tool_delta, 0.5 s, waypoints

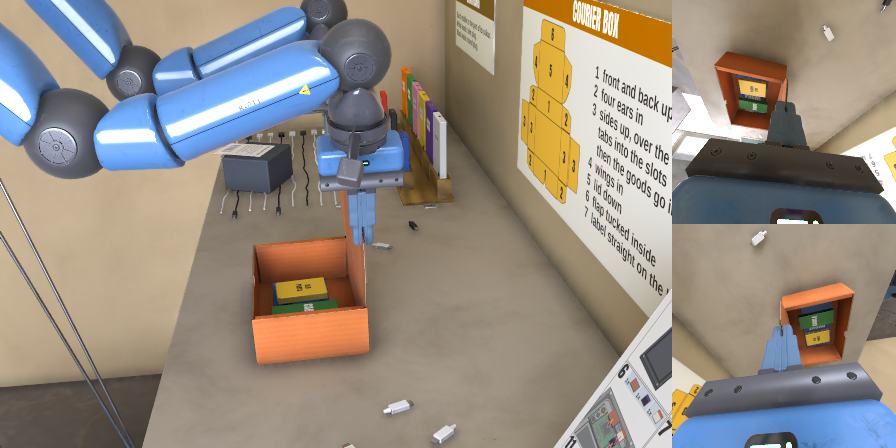R 10 366 819, -1 98 18, -100 0 -5, 2. L -19 365 1107, 5 94 -34, 99 0 14, 2. Base. Camera 557, -2 40 92, 100 6 0

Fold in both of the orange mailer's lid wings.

R494519501512500566498 L491473505477500436498 B500500500
